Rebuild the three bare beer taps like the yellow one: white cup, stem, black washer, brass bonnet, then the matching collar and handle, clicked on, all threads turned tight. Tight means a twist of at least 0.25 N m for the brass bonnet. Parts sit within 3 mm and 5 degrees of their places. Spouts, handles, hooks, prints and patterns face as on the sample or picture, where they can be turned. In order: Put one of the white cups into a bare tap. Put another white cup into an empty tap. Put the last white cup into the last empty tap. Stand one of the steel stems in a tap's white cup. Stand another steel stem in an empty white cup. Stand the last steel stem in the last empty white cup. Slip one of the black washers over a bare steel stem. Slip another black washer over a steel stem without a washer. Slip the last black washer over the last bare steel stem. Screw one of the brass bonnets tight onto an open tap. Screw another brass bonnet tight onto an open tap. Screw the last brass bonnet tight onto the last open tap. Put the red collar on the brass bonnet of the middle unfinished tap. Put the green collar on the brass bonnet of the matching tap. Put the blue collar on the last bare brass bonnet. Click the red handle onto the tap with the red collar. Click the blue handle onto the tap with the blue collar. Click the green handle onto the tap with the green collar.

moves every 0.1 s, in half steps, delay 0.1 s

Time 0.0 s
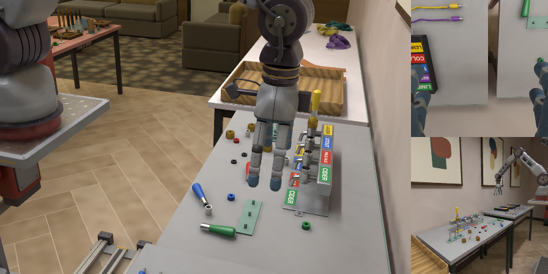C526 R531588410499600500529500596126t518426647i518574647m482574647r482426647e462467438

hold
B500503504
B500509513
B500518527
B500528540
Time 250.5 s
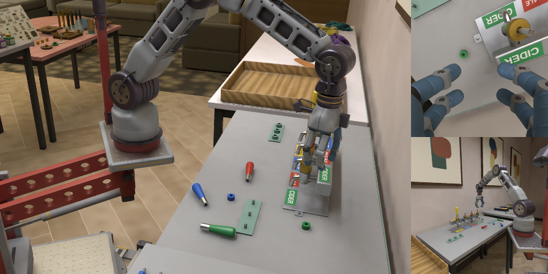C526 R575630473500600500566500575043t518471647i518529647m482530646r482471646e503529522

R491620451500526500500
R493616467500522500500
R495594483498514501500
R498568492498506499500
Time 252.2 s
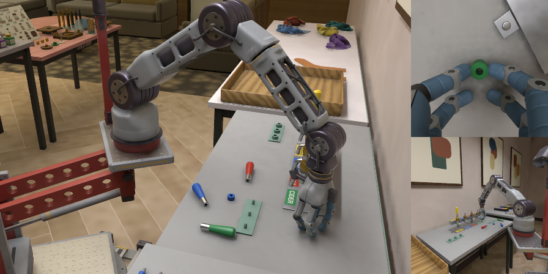C526 R573668465500600500578500563017t518484646i518517646m482514645r482486645e514547509

Rt500510496i500486495
Rt500510496i500485495m500495499
hold
hold
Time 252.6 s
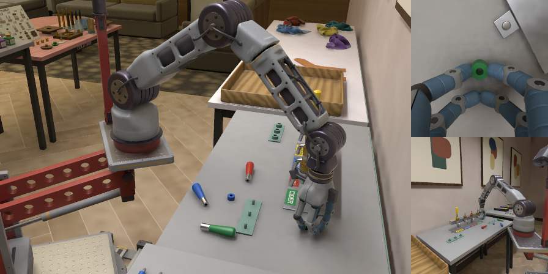C526 R573668465500600500578500563016t518485646i518516646m482506643r482494643e514547509

R500492500
R500480500
R500462500
R501446502
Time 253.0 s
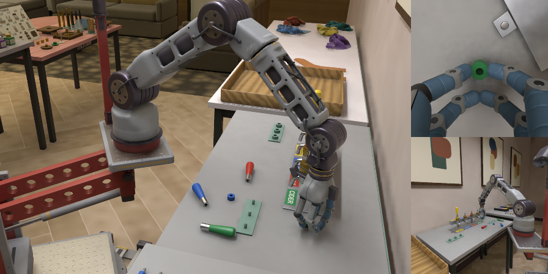C526 R573664465500600500578500563016t518485646i518516646m482506643r482493643e512544510

R500418508500492500500
R502396516500482500500
R504384530500470500500
R506388544501460502500
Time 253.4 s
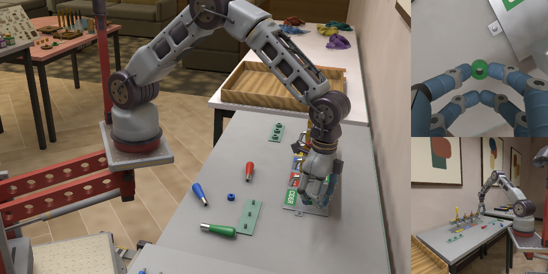C526 R574643469500600500569500573016t518485646i518516646m482506643r482493643e506534517

R507396564501454502500
R511412580500454500500
R513438594500456500500
R512464598501462502500
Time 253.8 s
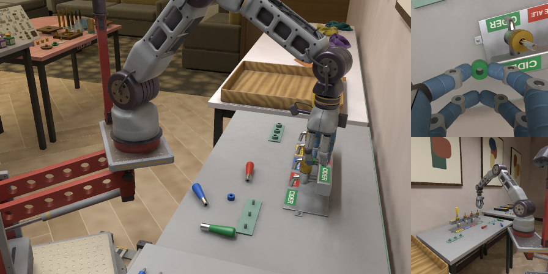C526 R576624482500600500544500590016t518485646i518516646m482506643r482493643e501526526

R509490580501476502500
R508506554502488499500
R505508528
hold
